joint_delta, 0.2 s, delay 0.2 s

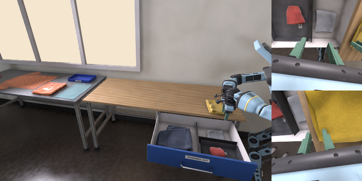R joints 103 -8 -85 78 79 -81 67, 422 174 220, -8 23 -97, 29 -93 -24, 30. L joints 116 83 -83 118 98 -89 44, 409 396 314, 1 -14 -99, 15 -98 14, 57. Torso joints 385. Base. Camera 455 1591 1031, 49 -76 -44, -85 -53 -3

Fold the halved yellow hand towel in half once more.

R511497523513509493511504 L500500500500500500501500 B500500500
